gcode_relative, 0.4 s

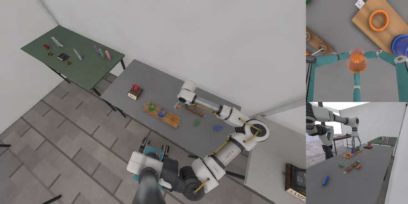R 542 -82 110, 1 0 -100, 0 100 0, 38, tips 0 -25 199, 23 12 199, -22 13 200. Base. Camera 136 14 944, 40 14 -91, 33 -95 0

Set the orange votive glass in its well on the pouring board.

G91 G1 X-80.7 Y8.1 Z-13.2 A0.0 B0.0 C0.0 S24.0
